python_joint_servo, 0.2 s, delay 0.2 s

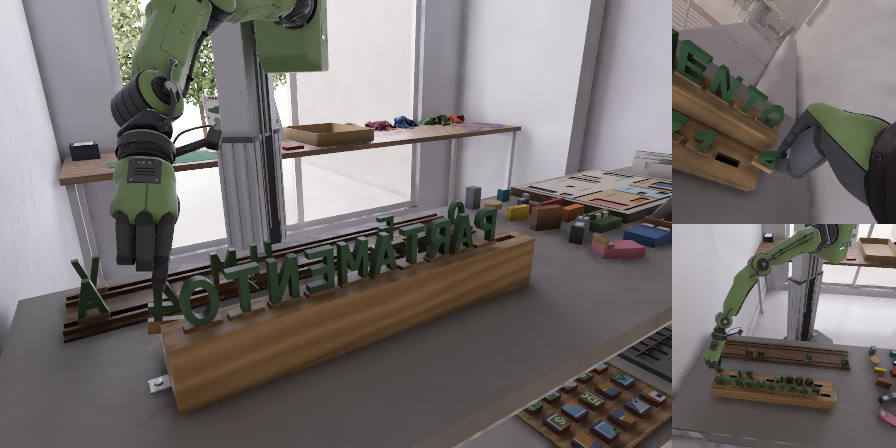R joints -62 78 38 12 126, 103 -849 114, -7 -14 -99, 50 -86 9, 3, tips 15 33 124, 16 57 125, 6 43 72, -10 40 64. Torso joints 752. Base. Camera 385 -1235 321, -18 93 -32, 98 18 -3
arm.servo_j([-1.083, 1.368, 0.665, 0.203, 2.199])
arm.gripper.move(0.003)
arm.move_thumb(0.015, 0.033, 0.124)
arm.move_index(0.016, 0.057, 0.125)
arm.move_middle(0.006, 0.043, 0.072)
arm.move_ring(-0.010, 0.040, 0.064)
torso.move(0.752)
base.move(0.000, 0.000, 0.000)

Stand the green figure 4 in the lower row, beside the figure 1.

arm.servo_j([-1.019, 1.372, 0.604, 0.461, 2.115])
arm.gripper.move(0.000)
arm.move_thumb(0.015, 0.035, 0.124)
arm.move_index(0.016, 0.056, 0.125)
arm.move_ring(-0.010, 0.040, 0.063)
